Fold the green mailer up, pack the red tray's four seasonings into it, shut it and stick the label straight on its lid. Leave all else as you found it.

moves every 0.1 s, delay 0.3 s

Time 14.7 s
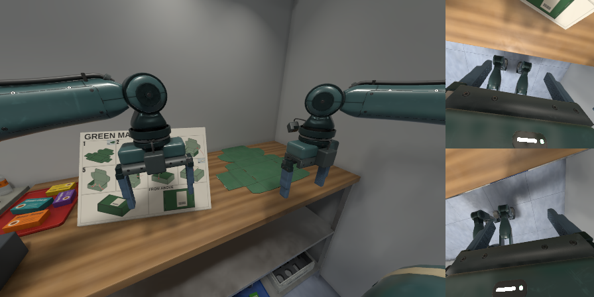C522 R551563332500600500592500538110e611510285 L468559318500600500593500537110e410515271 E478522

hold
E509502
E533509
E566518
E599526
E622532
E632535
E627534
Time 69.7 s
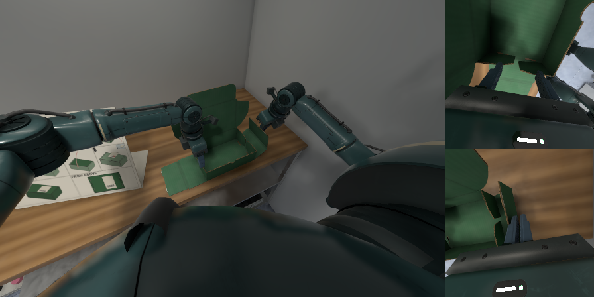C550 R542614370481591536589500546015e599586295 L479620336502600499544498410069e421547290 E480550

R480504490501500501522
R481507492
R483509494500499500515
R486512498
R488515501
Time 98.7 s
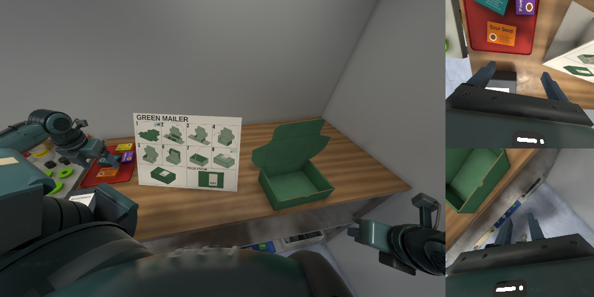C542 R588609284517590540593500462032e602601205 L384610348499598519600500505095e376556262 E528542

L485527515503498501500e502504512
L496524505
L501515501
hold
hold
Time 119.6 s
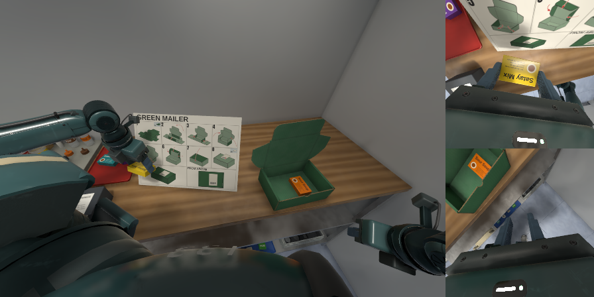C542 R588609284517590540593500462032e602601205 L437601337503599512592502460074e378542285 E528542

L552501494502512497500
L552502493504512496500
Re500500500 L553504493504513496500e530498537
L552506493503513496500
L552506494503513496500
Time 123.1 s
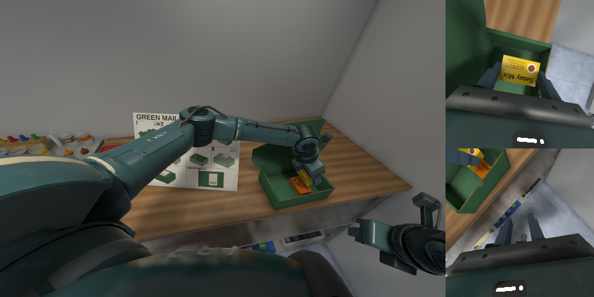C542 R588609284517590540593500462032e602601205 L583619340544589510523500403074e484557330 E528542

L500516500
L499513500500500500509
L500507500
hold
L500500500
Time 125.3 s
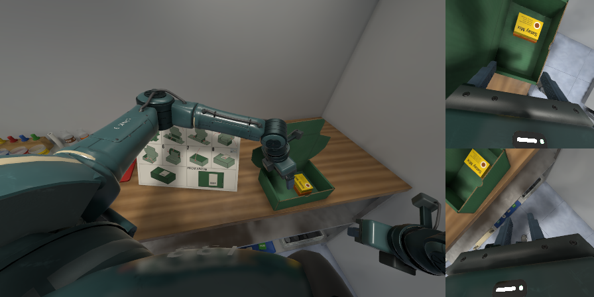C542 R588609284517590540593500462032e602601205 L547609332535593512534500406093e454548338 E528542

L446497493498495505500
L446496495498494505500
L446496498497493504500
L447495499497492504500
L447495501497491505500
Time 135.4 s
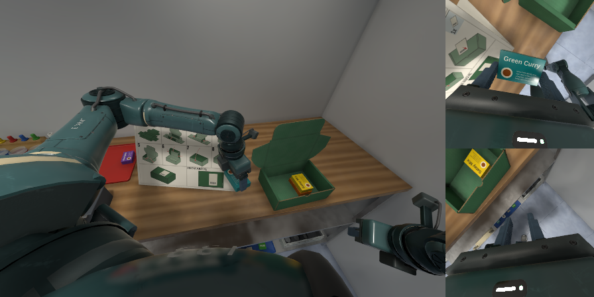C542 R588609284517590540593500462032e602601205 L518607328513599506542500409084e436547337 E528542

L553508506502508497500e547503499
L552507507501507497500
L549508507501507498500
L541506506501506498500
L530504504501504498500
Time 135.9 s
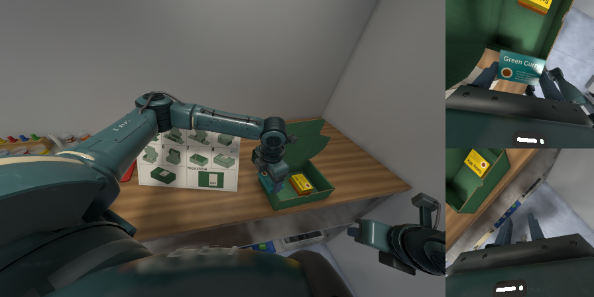C542 R588609284517590540593500462032e602601205 L547612330518598505529500404084e463551337 E528542

L515501503
L504500502
hold
hold
L498508507
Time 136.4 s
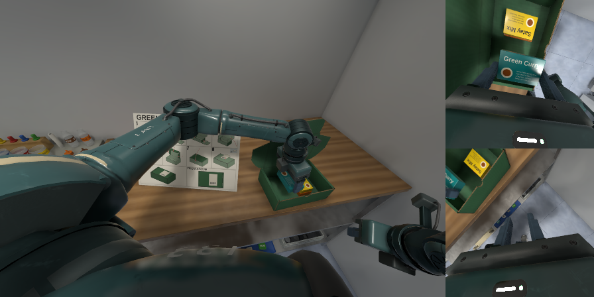C542 R588609284517590540593500462032e602601205 L561614331520598505523500403084e475553334 E528542

L496518513
L496532511
L498540506e502517496
L499538502
L500528501
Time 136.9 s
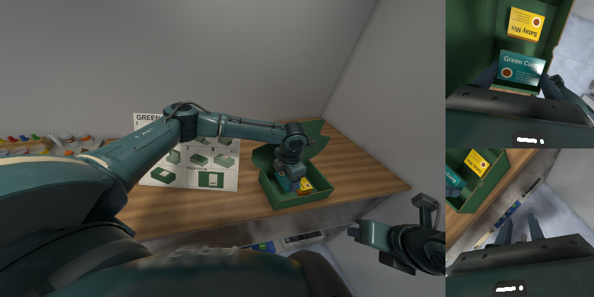C542 R588609284517590540593500462032e602601205 L560624335520598505523500403084e474557334 E528542

L500521500
L500515500500500500509
L500509500
hold
hold
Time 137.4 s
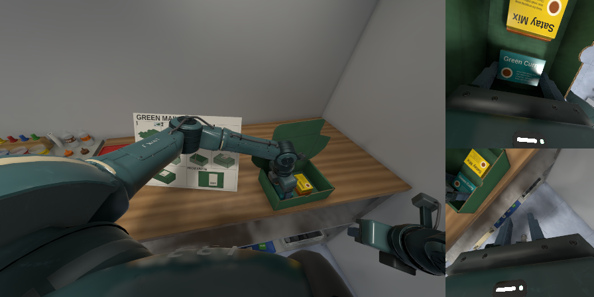C542 R588609284517590540593500462032e602601205 L560637336520598505523500403087e475564331 E528542

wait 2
L500498500
L500488500
L500477500
L500464500
L499455498500500500497e496476507
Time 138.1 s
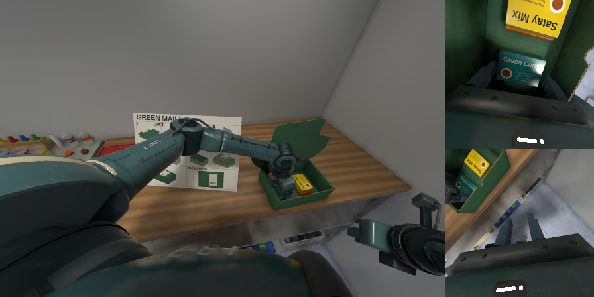C542 R588609284517590540593500462032e602601205 L560637336520598505523500403093e475563332 E528542

L493453493499499500500e492474508
L484459488499497501500e485478508
L468474488499493502497e473486508
L455487490499491502500e461491508
L448493492499490502497
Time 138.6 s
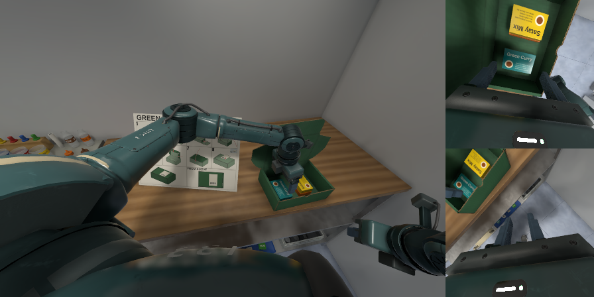C542 R588610284517590540593500462032e602602205 L557616334520598505524500403090e470552336 E528542

L447495492499490502500
L447494494499490502497
L447495495498490503500
L447495496498489503497
L447494498498489502500e451491490
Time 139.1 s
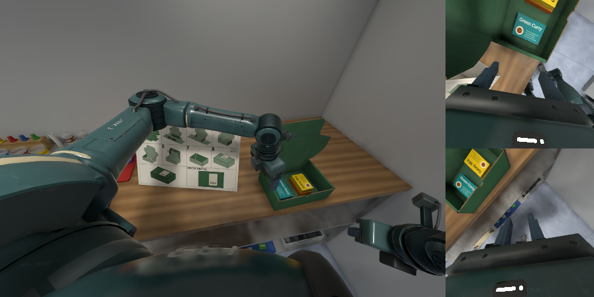C542 R588609284517590540593500462032e602601205 L532608329516598507540500408081e447548338 E528542

Re500500500 L447494500499488502497
L447494502499486502500
L446494504498486502497
L447495505498486502500
L448494506498486501497
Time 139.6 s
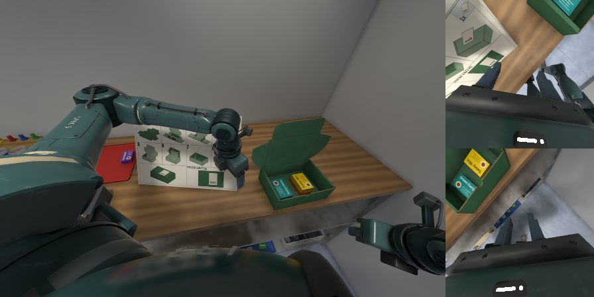C542 R588609284517590540593500462032e602601205 L504605328511599508558500419075e420544331 E528542

L448494507498486501500
L447494507498486502497
L448495507499486502500
L448497507499486502497
L447499507499486502500
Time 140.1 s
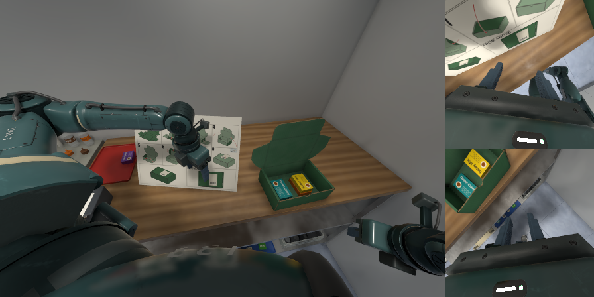C542 R588609284517590540593500462032e602601205 L475601332507600507578499437066e395542313 E528542

L447501507499486501497
L447502506500486500500
L448504505501486500500
L448506505501486500500e488499462
L448507505501487501500e491501465
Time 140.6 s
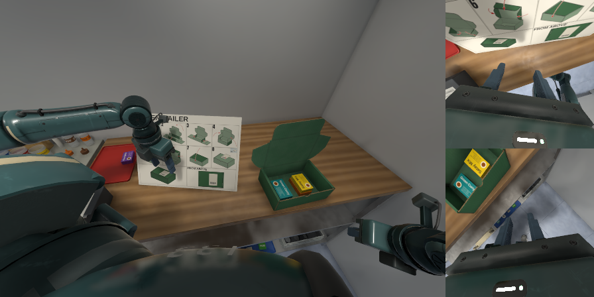C542 R588609284517590540593500462032e602601205 L443601336503600507593500462060e380540289 E528542

L448508506501487500500e494499469
L448508506501486500500e496499474
L448508507501486500500e498500481
L450508512501485501500e499500490
L452509519501484501500e500500501
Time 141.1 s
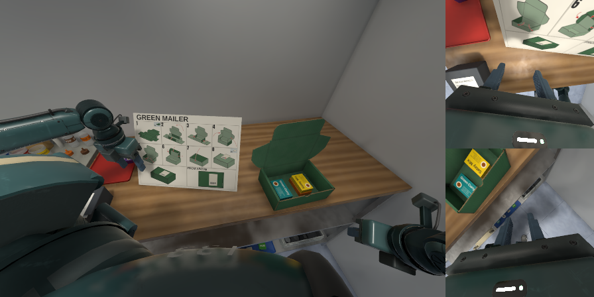C542 R588609284517590540593500462032e602601205 L417604339502600509599500485060e375540271 E528542

L458508529501487500500e501503514
L465507538502490500500
L475506545502492501500
L484504550502493501500
L490503553501494501500
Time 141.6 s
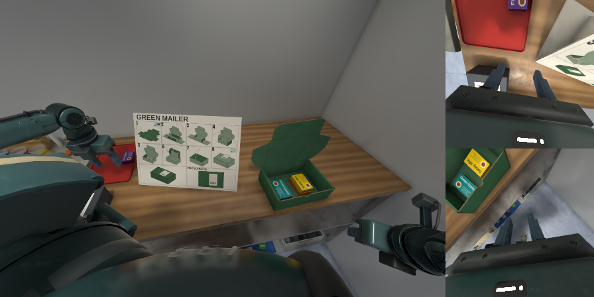C542 R588609284517590540593500462032e602601205 L392609350500599511599499511060e375541274 E528542

L493505552501495501500
L495513547502496501500
L496522539502496501500
L498526523
L501525509
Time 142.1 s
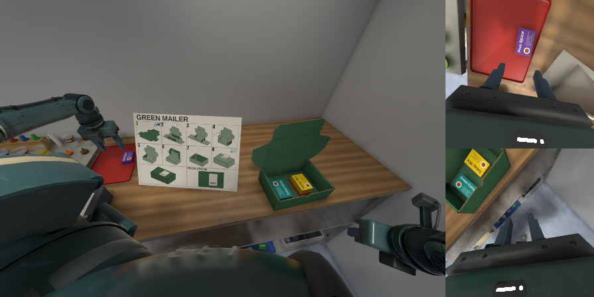C542 R588609284517590540593500462032e602601205 L384613379497599513597500524060e384542298 E528542

L501515501
hold
hold
hold
hold
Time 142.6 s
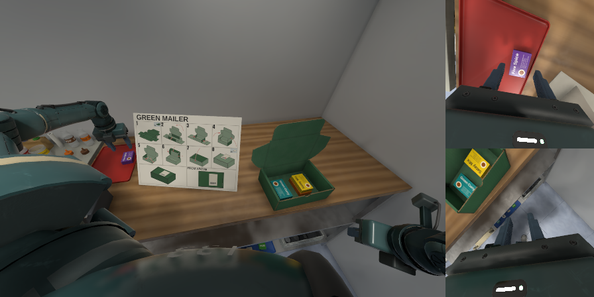C542 R588609284517590540593500462032e602601205 L383623385497599513597500526060e389544306 E528542

hold
L501510500
L501520499
L501524499
L500522499
L500520499500499500500
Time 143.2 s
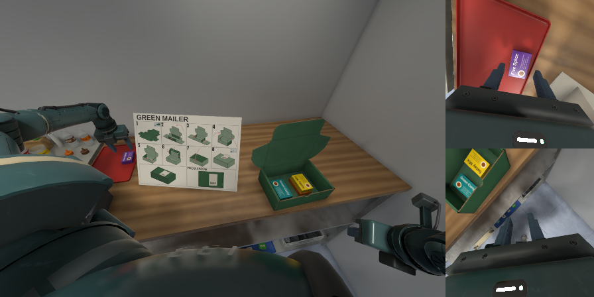C542 R588609284517590540593500462032e602601205 L384627385497599513597500526060e390545307 E528542

L500517500
L500510501
L500503500
hold
L500499500500500500497
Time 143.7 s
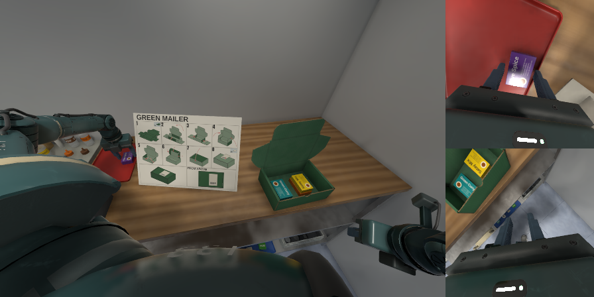C542 R588609284517590540593500462032e602601205 L384637384496599513596500527060e392548310 E528542

hold
L500500500500500500497
hold
L500500500500500500497
hold
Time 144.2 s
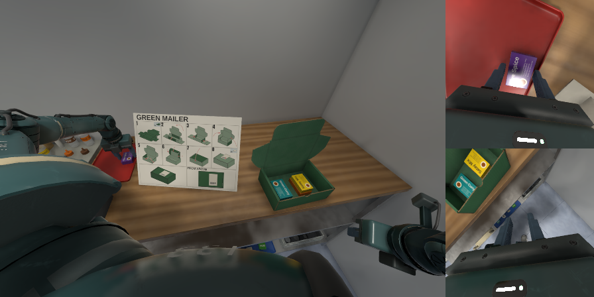C542 R588609284517590540593500462032e602601205 L384636384497599513596500527054e392548310 E528542

L500500500500500500497
hold
L500500500500500500497
hold
hold
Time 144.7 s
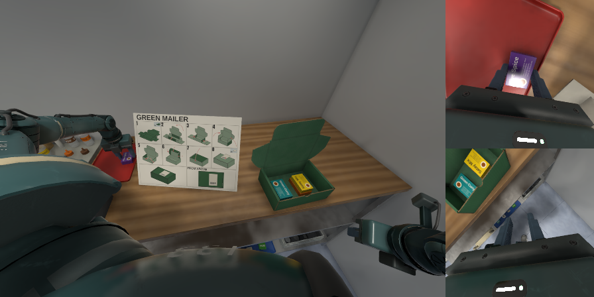C542 R588609284517590540593500462032e602601205 L384636384496599513596500527047e392548310 E528542

hold
L500489500
L500476500
L501463499
L501455496
L502455485
L504462472499500500500
Re500500500 L506476459e479497458
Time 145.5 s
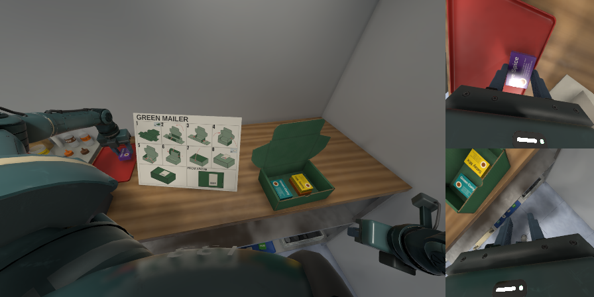C542 R588609284517590540593500462032e602601205 L384624384496599513596500527047e388544305 E528542

L508490451498500499500
L511497448
L514497448498501499500
L522495452498501499500
L531494458498500499500e495499470
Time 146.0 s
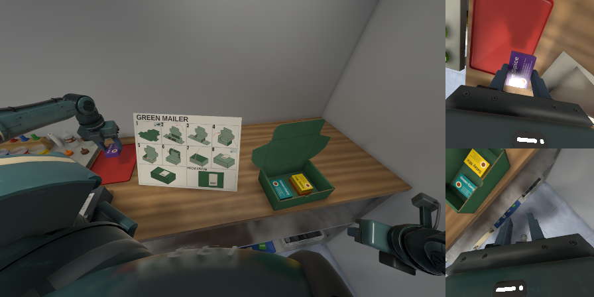C542 R588609284517590540593500462032e602601205 L387610365496599512596500527047e377541282 E528542

L541494467498500499500e498501482
L547493476e500500496
L551493485498501499500e501499510
L553492491e503500521
L554492494e505501529
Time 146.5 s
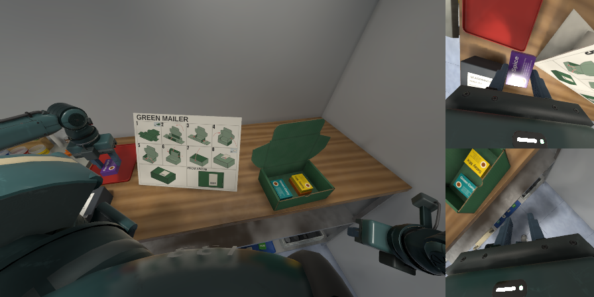C542 R588609284517590540593500462032e602601205 L402606343497599510597500526047e375540268 E528542

L553492495498500499500e507502534
L553493495e510502538
L554494495e513502542
L554496495499501500500
L553497494
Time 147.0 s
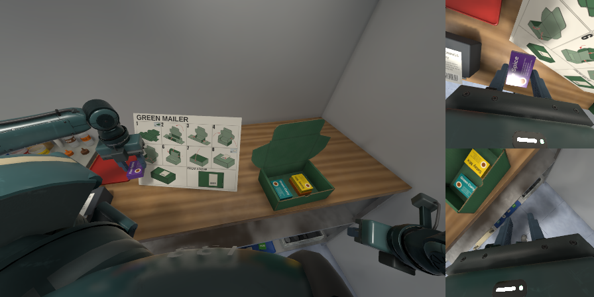C542 R588609284517590540593500462032e602601205 L431602338498600508597500525047e378541284 E528542

L553499493
L553501493501500499500
L553503494
L553505493501500500500
L553506493e548502542
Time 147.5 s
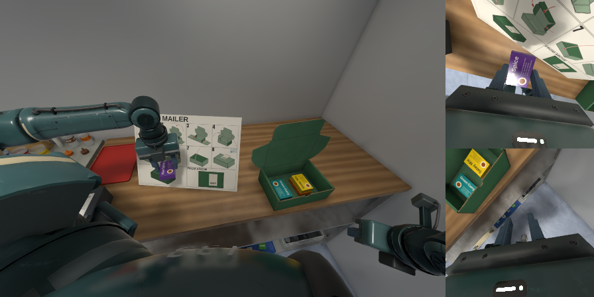C542 R588609284517590540593500462032e602601205 L460601334498600507597501524047e391542309 E528542

L553506493501501500500
L552506493
L552506493
L553507496501500500500
L553507498502501500500
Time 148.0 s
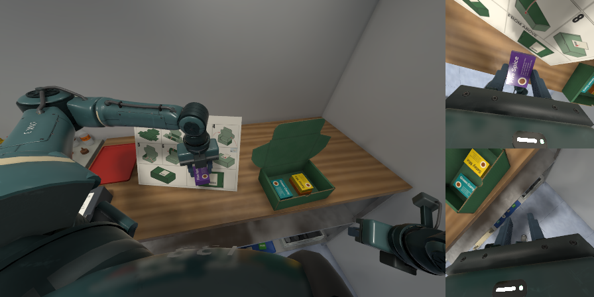C542 R588609284517590540593500462032e602601205 L491603329497600509597501524047e418543331 E528542

L553507499
L553507501501500499500e553503506
L553507503501500499500e552501502
L553508505502501500500
L552508506
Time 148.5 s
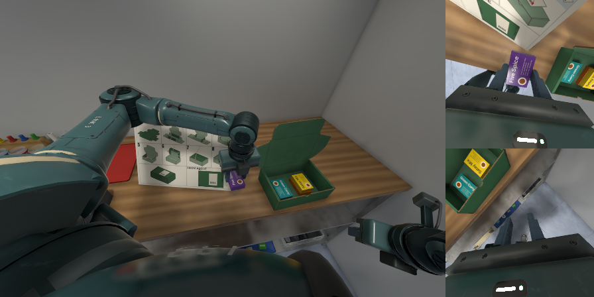C542 R588609284517590540593500462032e602601205 L517607328497599510597501523047e449547338 E528542

L552508507
L551507508501500499500
L549507508502500499500
L540506506
L529504505501501500500
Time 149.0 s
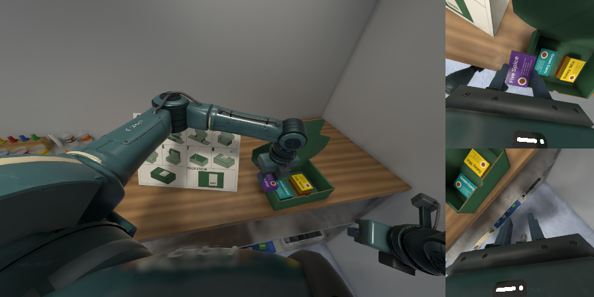C542 R588609284517590540593500462032e602601205 L546612330496599512597501523047e476550334 E528542

L515502504
hold
hold
hold
hold
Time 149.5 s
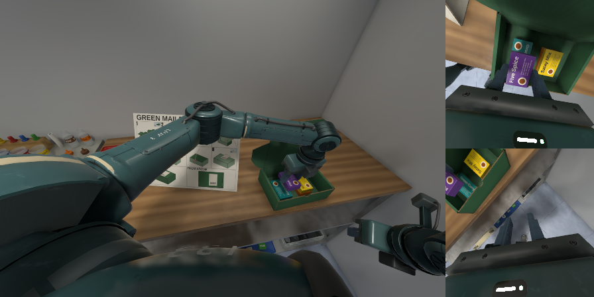C542 R588609284517590540593500462032e602601205 L562614332496599513597501523047e489552328 E528542

hold
L498506506
L497514511e497502501
L497525510
L498529506
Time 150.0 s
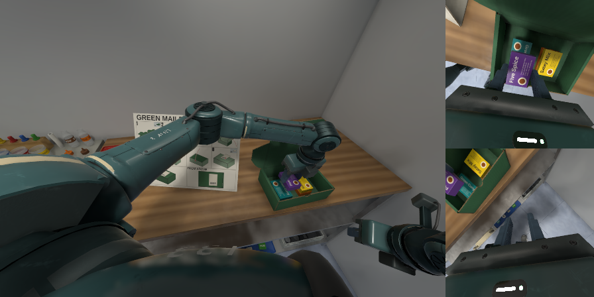C542 R588609284517590540593500462032e602601205 L562615333497599513597500523047e489552329 E528542

L499527502
L500521501
L500517500
L500513500500500500513
L499508500
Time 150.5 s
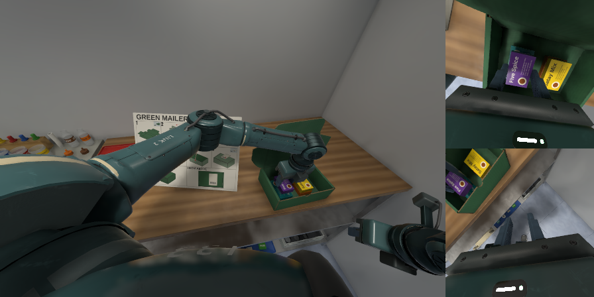C542 R588609284517590540593500462032e602601205 L561628336496599513597500523047e489558327 E528542

hold
hold
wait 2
L500498500
L500489500
L501478499
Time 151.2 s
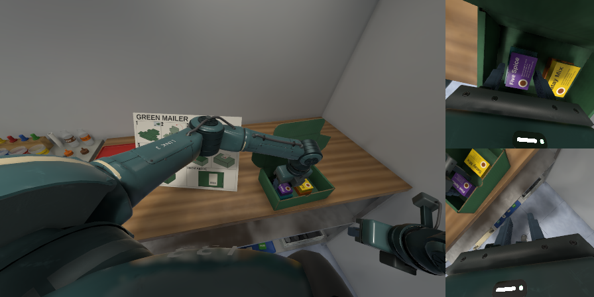C542 R588609284517590540593500462032e602601205 L561632336496599513597500523060e489560326 E528542

L501466497
L500458494500501500497e498477506
L495461491500504501500e493477507
L489470487500509502500e488481508
L483480487500513503497
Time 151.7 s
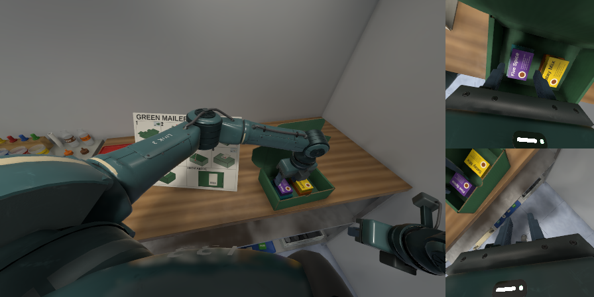C542 R588609284517590540593500462032e602601205 L561618335497599514598500522059e488553329 E528542

L479485489500516503500
L478487489500517503497
L477487489501518504500
L476487488500518504497
L476487489500517504500
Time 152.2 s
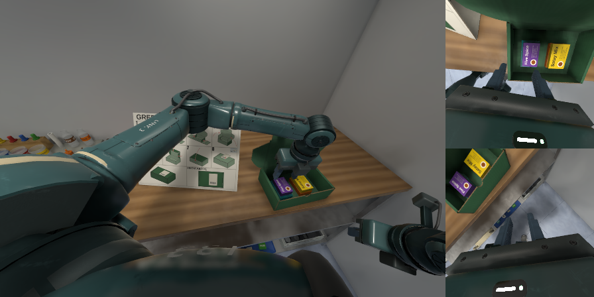C542 R588609284517590540593500462032e602601205 L552606329496599515600504497051e480545333 E528542

L477488489500517504497
L477488489500518504500
L476487489500518504497
L477487488500517504500
L479488489500516503497e485487502
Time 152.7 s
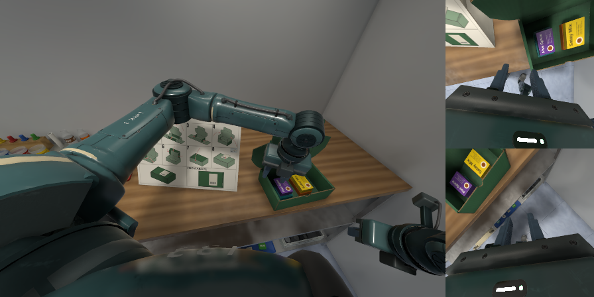C542 R588609284517590540593500462032e602601205 L537598322495598518591512461042e470541336 E528542

L482490492500513503500e486490502
L489494495500508502497
hold
hold
hold
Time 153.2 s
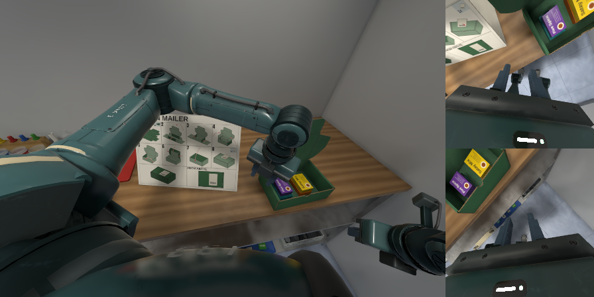C542 R588609284517590540593500462032e602601205 L529594318495598520580516442036e462537338 E528542

E498500
E482501
L500500500500500500497 E455504
E429506
E420507
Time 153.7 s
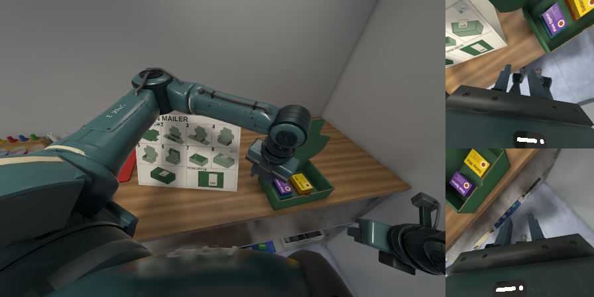C542 R586609287515590541594500466032e603601209 L525594319494598520582516445036e458537336 E526542

E433506
hold
hold
hold
hold
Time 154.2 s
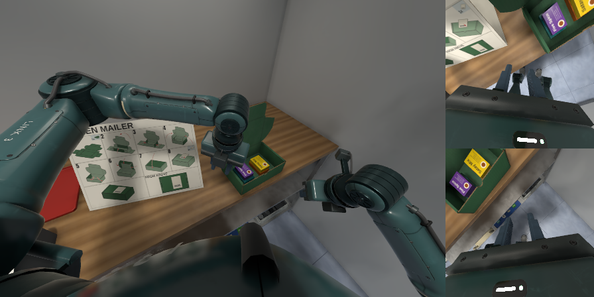C544 R563608312501590544600500497032e604601243 L495593322488598517595516473033e426536318 E507544

hold
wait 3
B500498503
B500494507
B500490512
B500486516
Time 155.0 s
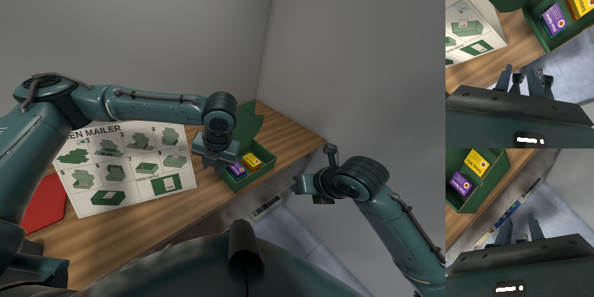C544 R561608314500590544600500500032e604601245 L493593322488598517596516475033e425536316 E506544

B499483519
B499481523
B500478526
B500475530
B500472533
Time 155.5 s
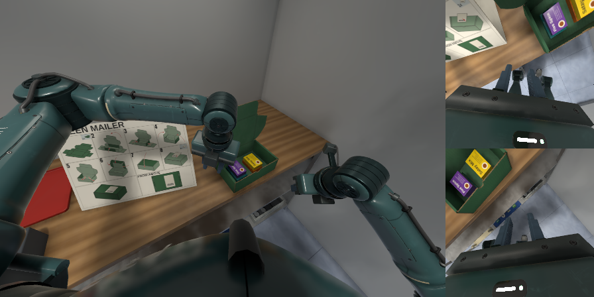C544 R561608314500590544600500500032e604601245 L493593322488598517596516475033e424536316 E506544

B500470535
B500468538
B500466540
B500464542
B500463543
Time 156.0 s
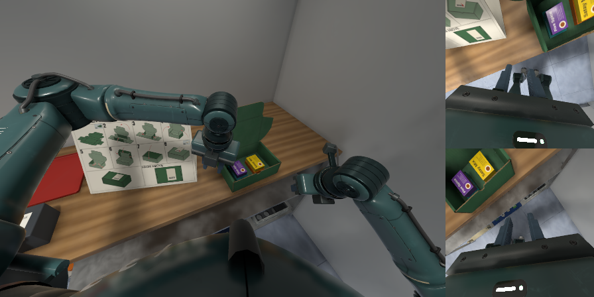C544 R561608314500590544600500500032e604601245 L493593322488598517596516475033e424536316 E506544

B500462545
B500462546
B500461546
B500461546
B500461546
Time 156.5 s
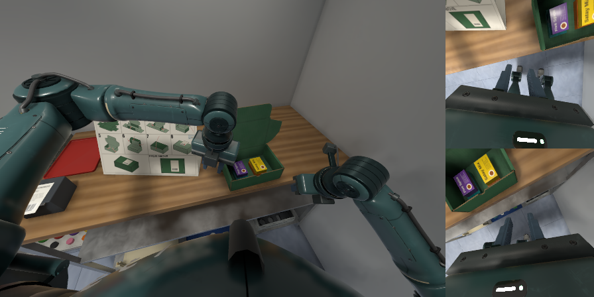C544 R561608314500590544600500500032e604601245 L493593322488598517596516475033e424536316 E506544

B500462545
B500463544
B500464543
B500465541
B500467539
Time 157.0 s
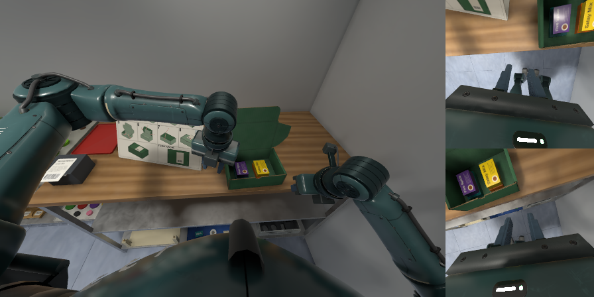C544 R561608314500590544600500500032e604601245 L493593322488598517596516475033e424536316 E506544

B500469537
B500471534
B500474531
B500477528
B500479525
